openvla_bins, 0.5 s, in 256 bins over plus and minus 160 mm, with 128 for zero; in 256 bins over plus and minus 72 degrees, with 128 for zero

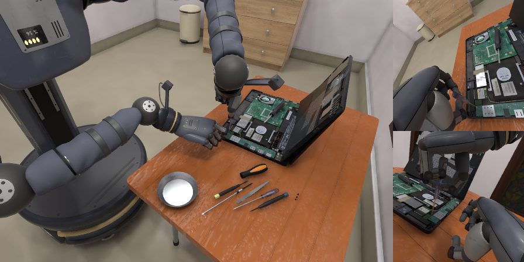R 51 24 654, 44 47 77, 88 -5 -47, 17, tips 17 24 106, 17 69 107, 7 43 74, -10 40 66, -21 39 60. L 107 -55 664, 1 71 70, -16 69 -70, 1, tips 17 -34 107, 19 -55 108, 7 -45 62, -10 -43 56, -22 -42 51. Camera 1003, 3 -74 -68

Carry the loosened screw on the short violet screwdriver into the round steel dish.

128 128 128 128 128 128 47 128 128 128 128 128 128 128 128 128 128 128 128 128 128 128 128 126 126 128 128 128 0 128 128 128 128 128 128 128 128 128 128 128 128 128 128 128
